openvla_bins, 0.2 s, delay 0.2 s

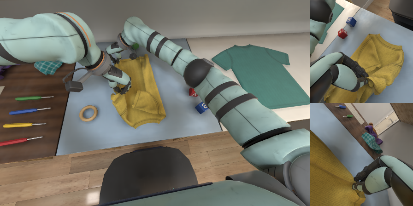R -203 -212 532, -19 33 92, -98 -9 -17, 0, tips 13 30 105, 18 41 105, 3 39 105. L -127 -43 380, -30 42 86, -94 4 -35, 0, tips 11 -37 102, 17 -45 105, 3 -46 104. Base. Head -9 49. Camera 438, 5 -41 -91

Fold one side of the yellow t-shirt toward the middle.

130 127 128 130 121 126 0 128 128 128 128 128 128 128 128 128 139 128 133 127 123 128 0 128 128 128 128 128 128 128 128 128 128 128 128 128 128
